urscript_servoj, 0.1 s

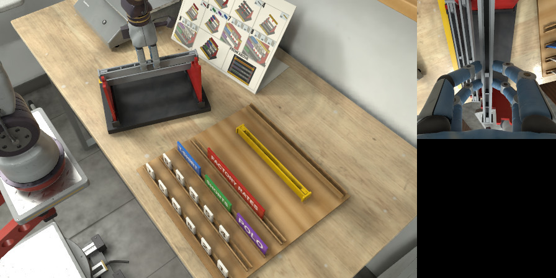R joints 1 4 123 3 50 107, 685 5 186, 5 5 -100, -35 -94 -6, 13, tips 18 -14 146, 18 16 146, -18 15 146, -18 -14 146. Torso joints 413. Base. Camera 332 -745 900, 36 47 -80, 79 -61 0
servoj([0.0166, 0.0699, 2.1529, 0.0607, 0.8719, 1.8724])
rq_move(228)
set_thumb([0.018, -0.014, 0.146])
set_index([0.018, 0.016, 0.146])
set_middle([-0.018, 0.015, 0.146])
set_ring([-0.018, -0.014, 0.146])
set_torso([0.413])
set_base([0.000, 0.000, 0.0000])

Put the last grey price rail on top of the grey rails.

servoj([0.0115, 0.0694, 2.1571, 0.0530, 0.8668, 1.8769])
rq_move(255)
set_thumb([0.018, 0.009, 0.134])
set_index([0.018, -0.019, 0.127])
set_middle([-0.018, -0.019, 0.127])
set_ring([-0.018, 0.018, 0.127])
set_base([0.000, 0.000, 0.0004])
